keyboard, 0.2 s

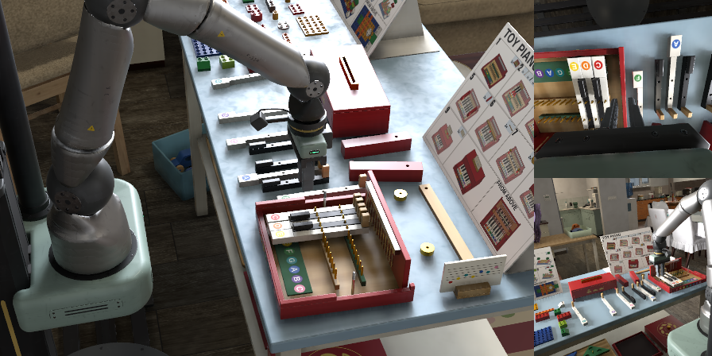R 64 974 1202, 1 100 0, -21 0 98, 18. Base. Camera 1059, -1 63 78, 100 1 0

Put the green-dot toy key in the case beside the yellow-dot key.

> d1 f6 w36 q1
